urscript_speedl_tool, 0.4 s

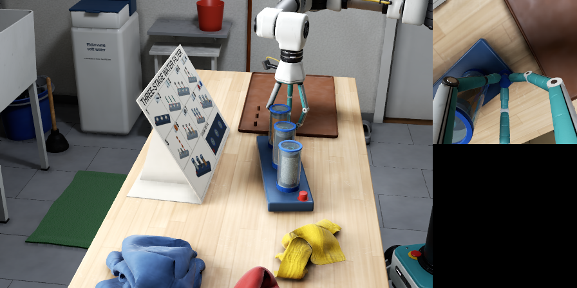R 203 759 1585, 0 100 0, 94 0 35, 15, tips 0 -14 199, 12 7 199, -12 7 199. Base. Camera 1642, 0 46 89, 100 0 0

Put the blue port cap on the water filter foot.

speedl(in_tool([0.000, 0.000, 0.026, 0.00, 0.00, 0.00]), a=5)
rq_move(254)
set_thumb([0.000, 0.000, 0.000])
set_index([0.000, 0.000, 0.000])
set_middle([0.000, 0.000, 0.000])
set_base([0.000, 0.000, 0.000])
